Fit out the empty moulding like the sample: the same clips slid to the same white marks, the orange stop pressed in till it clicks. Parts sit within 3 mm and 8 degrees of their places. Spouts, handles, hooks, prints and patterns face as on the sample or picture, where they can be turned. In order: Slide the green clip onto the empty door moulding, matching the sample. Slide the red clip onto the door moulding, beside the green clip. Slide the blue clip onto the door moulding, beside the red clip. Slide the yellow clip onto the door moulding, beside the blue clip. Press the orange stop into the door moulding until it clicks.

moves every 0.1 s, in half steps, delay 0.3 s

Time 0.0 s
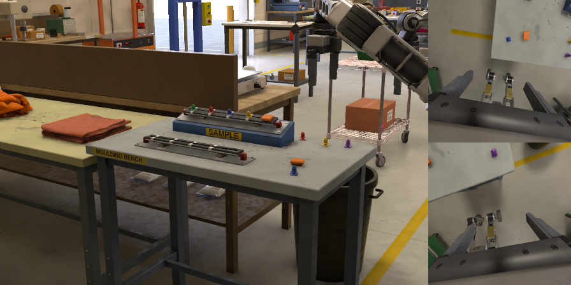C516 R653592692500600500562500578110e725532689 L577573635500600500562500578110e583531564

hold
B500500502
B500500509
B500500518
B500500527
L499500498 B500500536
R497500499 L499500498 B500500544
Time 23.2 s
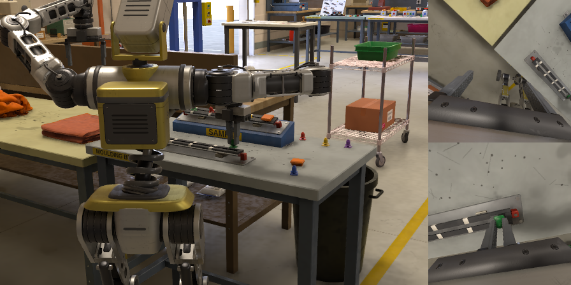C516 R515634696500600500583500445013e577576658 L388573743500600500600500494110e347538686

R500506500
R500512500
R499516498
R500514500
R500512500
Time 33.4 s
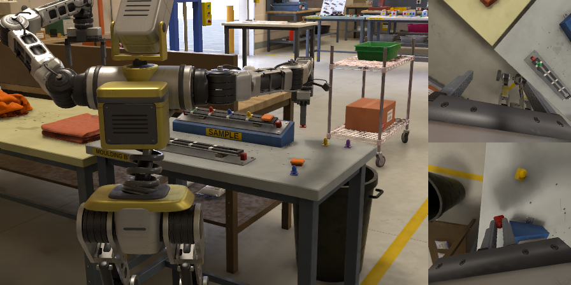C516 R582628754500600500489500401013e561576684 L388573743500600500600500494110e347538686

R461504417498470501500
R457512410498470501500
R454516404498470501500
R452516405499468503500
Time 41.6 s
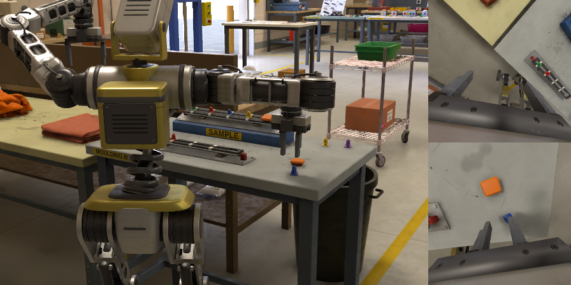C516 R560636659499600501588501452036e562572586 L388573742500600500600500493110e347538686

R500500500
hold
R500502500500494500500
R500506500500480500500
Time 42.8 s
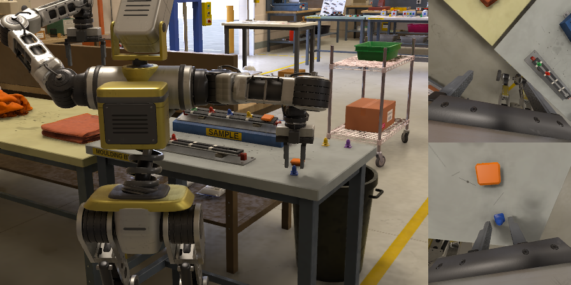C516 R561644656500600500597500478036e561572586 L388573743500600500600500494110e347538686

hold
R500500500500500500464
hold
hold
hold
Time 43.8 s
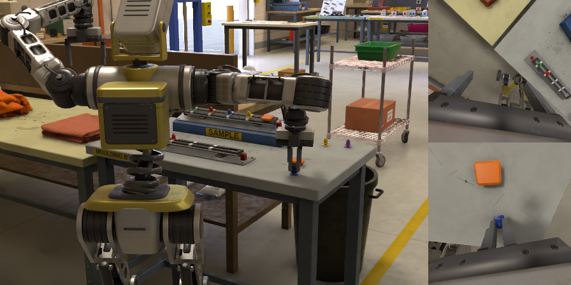C516 R561645656499600500598500478013e562571586 L388573743500600500600500494110e347538686

R475478581500514500500e559516582
R470484593500516500500e560520602
R459488594500514500500
R447488589500514500500
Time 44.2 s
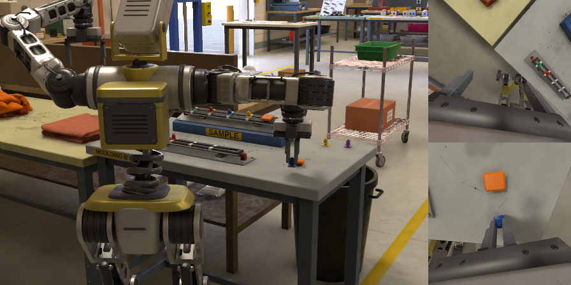C516 R559639662500600500597500474013e566572591 L388573742500600500600500494110e347538686

R434488576500516500500
R419488561503516501500
R409488546503516501500
R404490532500516500500
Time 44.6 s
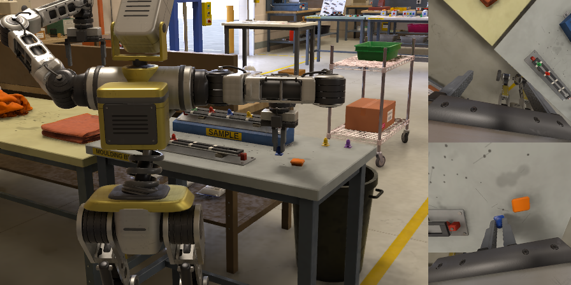C516 R549636684500600499593500462013e579575622 L388573743500600500600500494110e348538686

R407494524500514500500
R411496520501514502500e489498599
R432502513501512502500
R457508509500508500500
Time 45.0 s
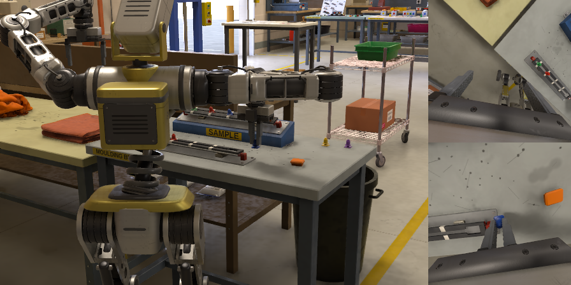C516 R531633692501600500588499453013e580576639 L388573743500600500600500494110e348538686

R480510504
R495504503501502502500
R500500500
hold
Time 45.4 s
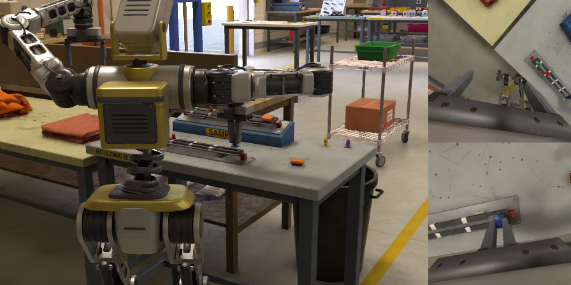C516 R516634695501600500584499446013e577576656 L388573743500600500600500494110e347538686

R500500500
R500506500
R500512500
R500514500
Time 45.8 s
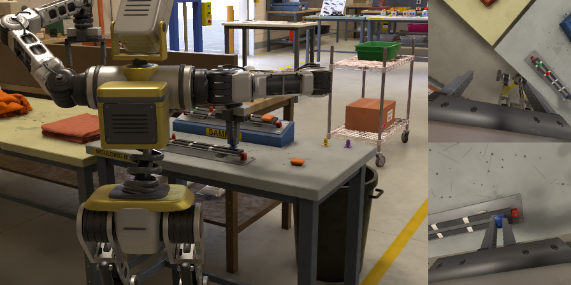C516 R516634696500600500583500445013e577577657 L388573743500600500600500494110e347538686

R500514500
R500514500
R498510501
R496506505
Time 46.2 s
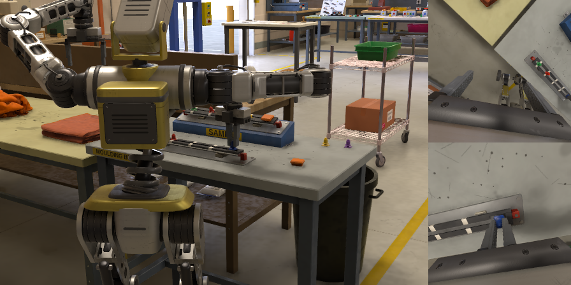C516 R516636696500600500584500445013e577577657 L388573743500600500600500494110e347538686

R490502507
R485502510
R481502512
R473502517
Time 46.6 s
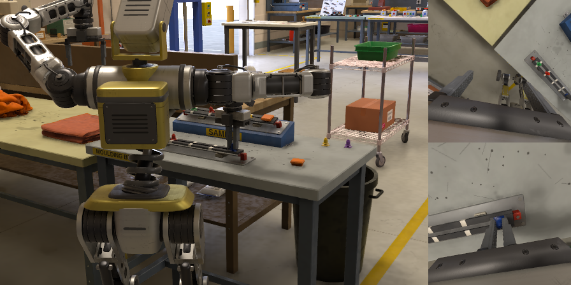C516 R515638696500600500583500445013e576578659 L388573742500600500600500494110e347538686

R463502524
R447502537
R432500547e450498585
R421500553e440500588
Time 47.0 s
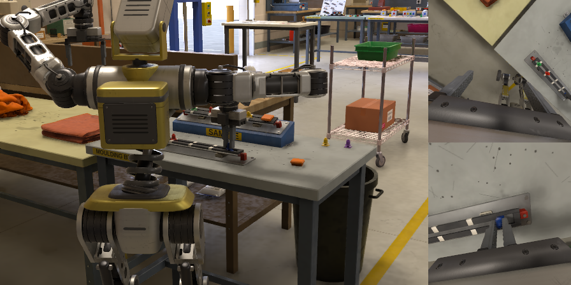C516 R510638699500600500583500445013e573579667 L388573742500600500600500494110e347538686

R418500555e435506582
R420502554e434504573
R426500548
R441500538
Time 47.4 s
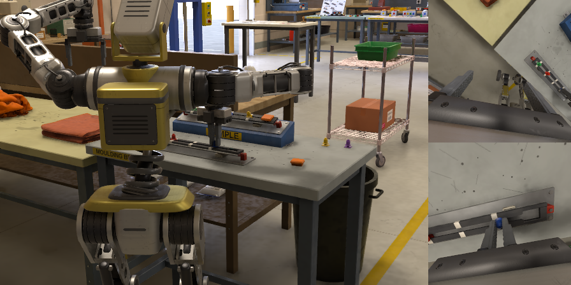C516 R496638708501600499583499445013e561579685 L388573743500600500600500493110e347537686

R459500529
R477500517
hold
hold
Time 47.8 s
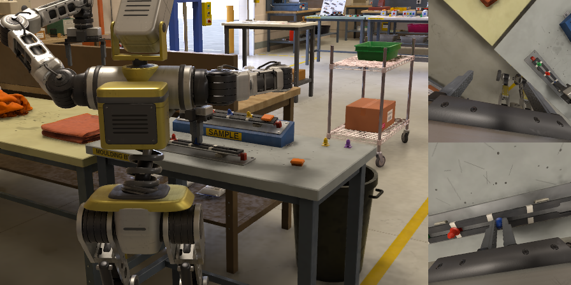C516 R483638717501600500583499445013e550580695 L388573743500600500600500494110e347538686

hold
R500500500500500500523
hold
hold
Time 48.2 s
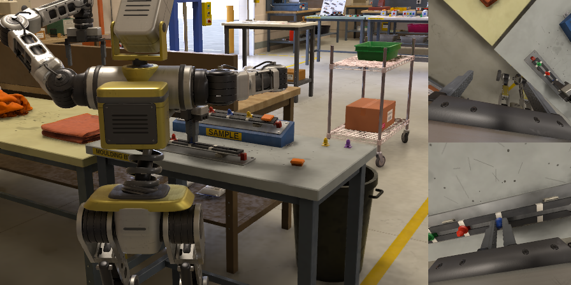C516 R481638719500600500584500445013e549580695 L388573743500600500600500494110e347538686

hold
R500494500
R500480500
R511468499
R535464497
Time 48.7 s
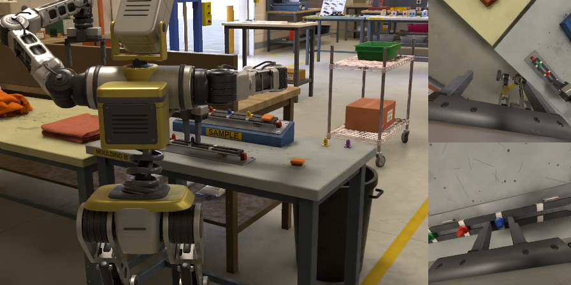C516 R481638719500600500584500445036e549579695 L388573743500600500600500494110e347538686

R562470497
R586484496500502500500
R600496497500504500500
R605502497
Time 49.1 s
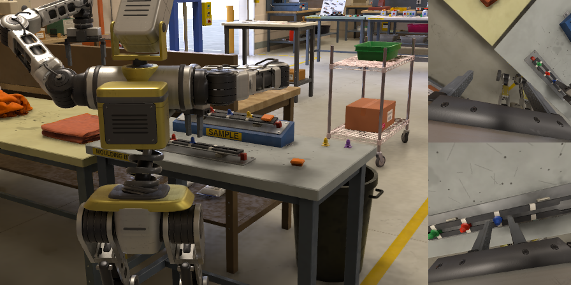C516 R486631718500600500584500445036e555576691 L388573743500600500600500494110e347538686

R604504495
R604504495499502498500
R604504495499504498500
R604504495
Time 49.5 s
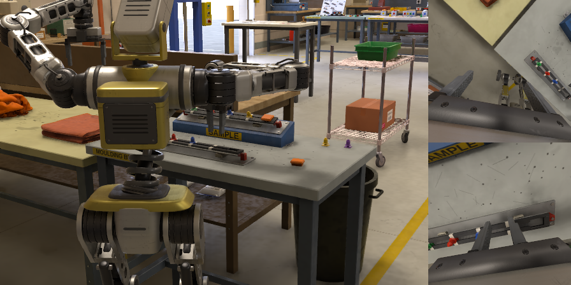C516 R507630718500600500583501444036e569576675 L388573743500600500600500494110e347538686

R605504497500502500500
R605504497500502500500
R605504497500504500500
R604504500
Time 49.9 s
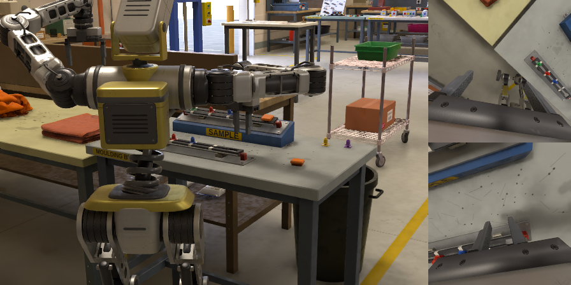C516 R527631717500600500582500442036e575577663 L388573743500600500600500494110e347538686

R603504507499502498500
R601504512499502498500
R602506518
R602506526502502499500e500496509
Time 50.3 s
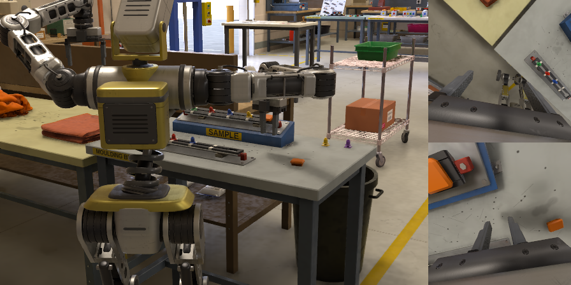C516 R550632716499600500580501440036e578577650 L388573743500600500600500494110e347538686

R598506532502504499500e496496522
R596506540e494498539
R591508545499502498500
R584510544
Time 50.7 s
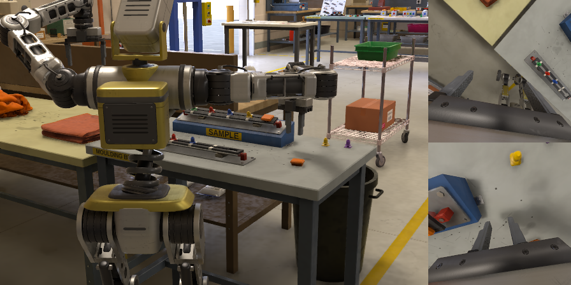C516 R573633720499600500579500439036e579576649 L388573743500600500600500493110e347538686

R571512537502502499500
R548514527502502499500
R526514516
R509508509
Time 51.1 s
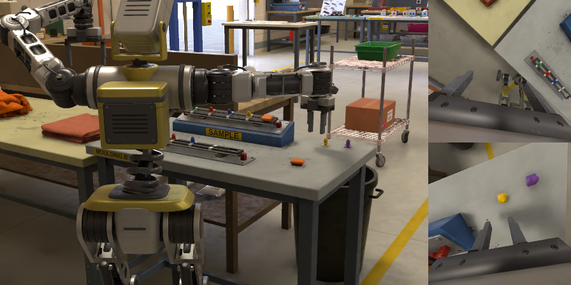C516 R593635729499600499578500438036e576577659 L388573743500600500600500494110e347538686

R502502504
hold
hold
R501514502500506500500
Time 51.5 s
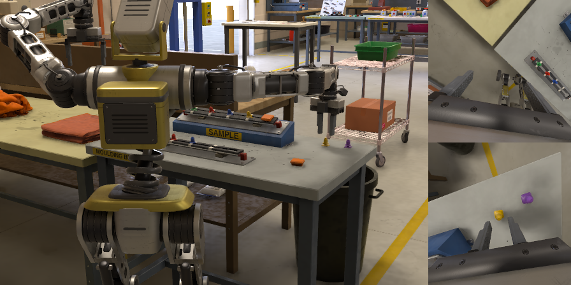C516 R600638733499600500578500437036e573578666 L388573743500600500600500494110e347538686

R501526502500510500500
R499532503500508500500
R499530503
R500522500
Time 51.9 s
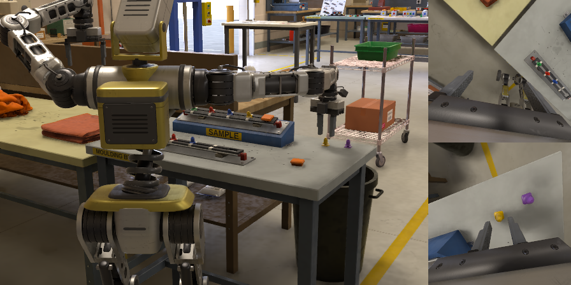C516 R600640733500600500576500435036e573578666 L388573743500600500600500494110e347538686

R500510500
hold
hold
R500502500500500500464
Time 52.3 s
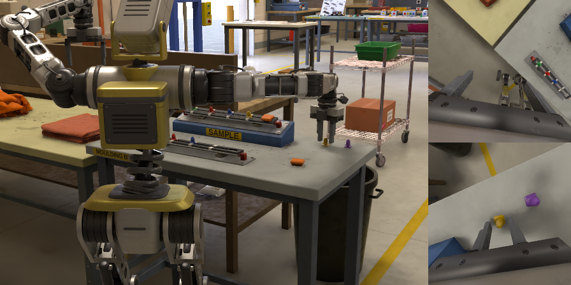C516 R600645733500600500574500433036e573581667 L388573743500600500600500494110e347538686

hold
hold
hold
R500492500
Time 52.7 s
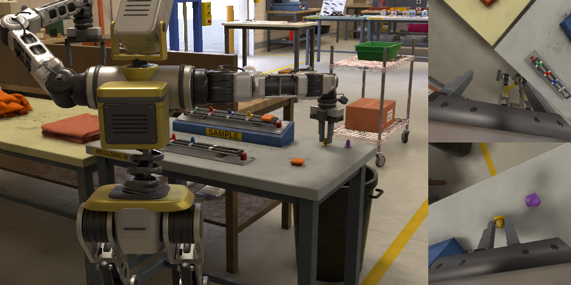C516 R600645733500600500574500433013e572581667 L388573743500600500600500494110e347538686

R500476500
R482466491500498500500
R450470479
R423478466500496500500
R409484460500494500500
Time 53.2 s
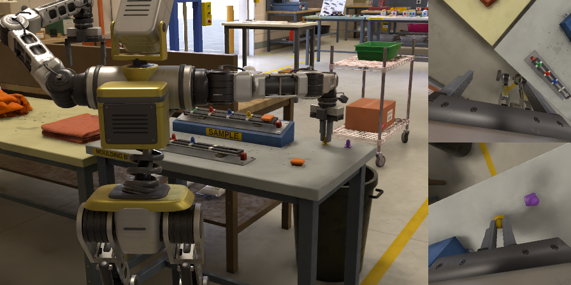C516 R600642733500600500574500433013e574579665 L388573743500600500600500494110e347538686

R403488458
R402492456498496501500
R402494456498496501500
R402492456499496503500
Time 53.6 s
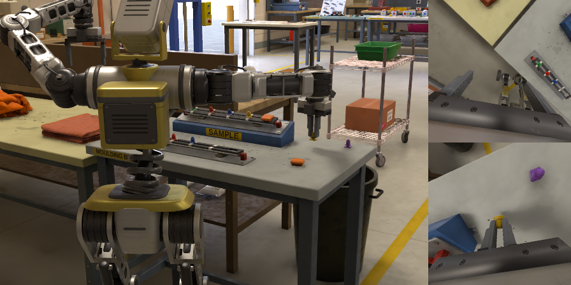C516 R585638727501600500576500436013e577578655 L388573743500600500600500494110e347538686

R401492457499494503500
R401492457
R402494456498496501500
R402494456498494501500
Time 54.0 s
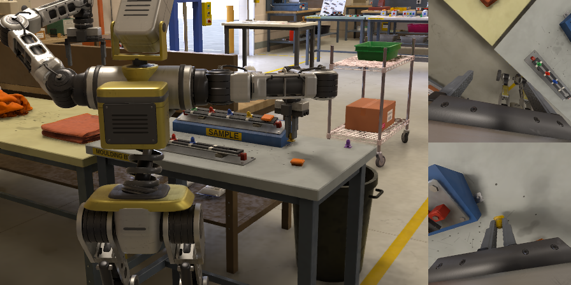C516 R562636716501600500579500438013e579577646 L388573743500600500600500494110e347538686

R401492457
R402492459501496502500e497496524
R406494459501494502500e495494534
R411498461
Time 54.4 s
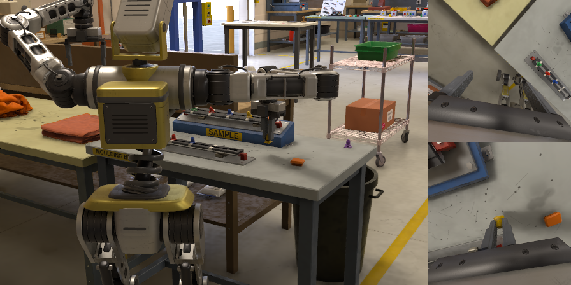C516 R541634706501600500581499441013e579577646 L388573743500600500600500494110e347538686

R427502468498496501500
R450508479
R474510489
R489506497
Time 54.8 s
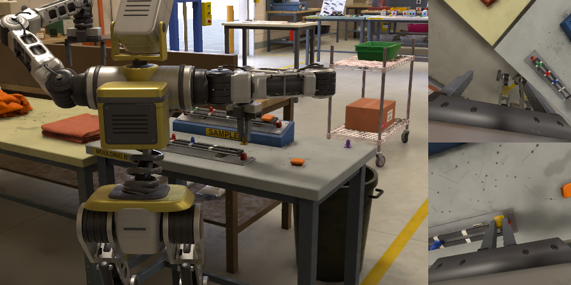C516 R521633698500600501583500444013e577577655 L388573743500600500600500494110e348538686

hold
hold
hold
R500506500500498500500
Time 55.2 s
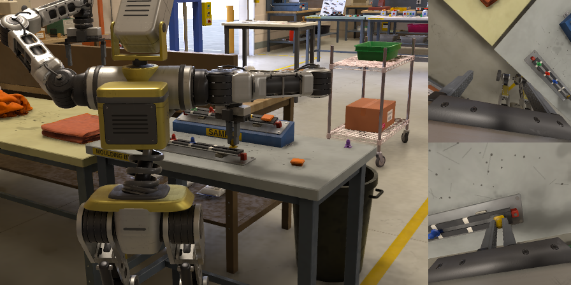C516 R516634696500600500583500445013e577577657 L388573743500600500600500494110e348538686

R500514500
R500516500
R501514502
R501512502
R498508501
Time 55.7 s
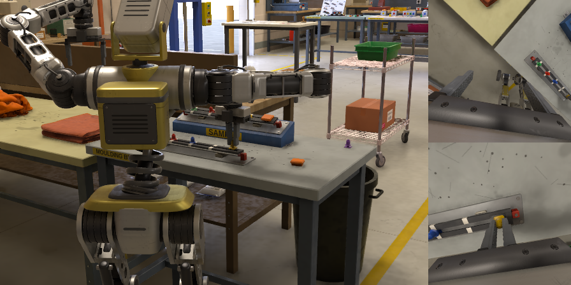C516 R515636696500600500584500445013e577578657 L388573743500600500600500494110e348538686

R494504505
R489502508
R483502511
R480502513
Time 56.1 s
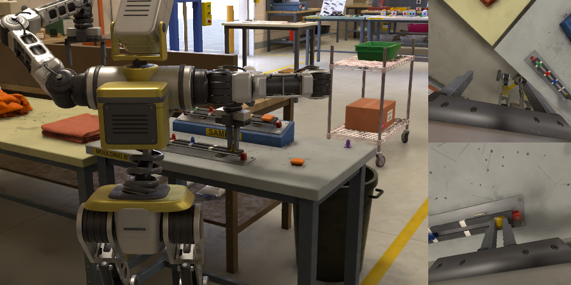C516 R515638696500600500584500445013e576578658 L388573743500600500600500494110e347538686

R472502519
R462500527
R450500533
R443500537e463498567
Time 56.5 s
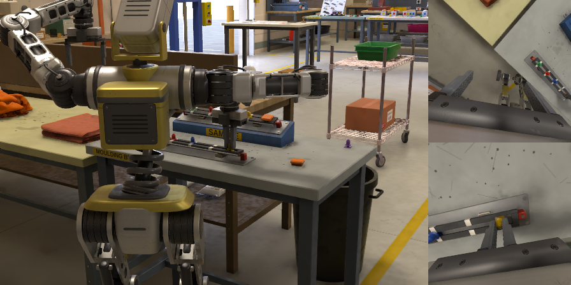C516 R512638698501600499584499445013e574579665 L388573742500600500600500494110e348538686

R451500532
R466500525
R481500512
R491500505
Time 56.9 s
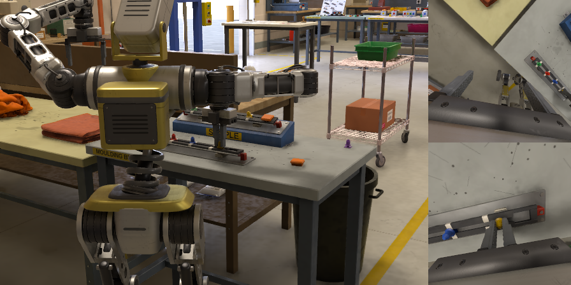C516 R502638705501600499584499445013e567579677 L388573743500600500600500494110e347538686

hold
hold
R498500501501500502523
hold
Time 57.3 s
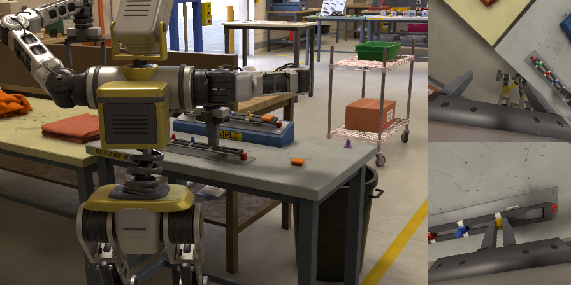C516 R499638707501600500584499445013e565579680 L388573743500600500600500494110e347538686

hold
hold
R500498500
R500486500
